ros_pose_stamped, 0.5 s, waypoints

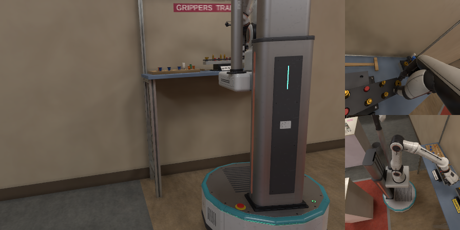R 595 -109 960, 1 -3 -100, 83 -56 2, 5, tips 32 45 179, 32 86 181, 8 57 91, -14 54 84, -30 54 77. Base. Camera -1214 513 934, 98 -4 -21, -5 -100 -5
pose: {position: {x: 0.5953, y: -0.1094, z: 0.9597}, orientation: {x: 0.883, y: 0.468, z: -0.001, w: 0.014}}
gripper: {position: 0.0053}
thumb: {thumb_x: 0.0316, thumb_y: 0.0448, thumb_z: 0.1790}
index: {index_x: 0.0317, index_y: 0.0860, index_z: 0.1807}
middle: {middle_x: 0.0077, middle_y: 0.0568, middle_z: 0.0912}
ring: {ring_x: -0.0141, ring_y: 0.0538, ring_z: 0.0837}
little: {little_x: -0.0304, little_y: 0.0536, little_z: 0.0771}
base: {forward: 0.0000, left: 0.0000, turn_left: 0.000}

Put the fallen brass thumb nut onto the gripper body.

pose: {position: {x: 0.5938, y: -0.1087, z: 0.9593}, orientation: {x: 0.915, y: 0.403, z: -0.006, w: 0.018}}
gripper: {position: 0.0002}
thumb: {thumb_x: 0.0332, thumb_y: 0.0527, thumb_z: 0.1773}
index: {index_x: 0.0306, index_y: 0.0762, index_z: 0.1780}
middle: {middle_x: 0.0077, middle_y: 0.0563, middle_z: 0.0916}
ring: {ring_x: -0.0144, ring_y: 0.0539, ring_z: 0.0830}
little: {little_x: -0.0300, little_y: 0.0535, little_z: 0.0773}
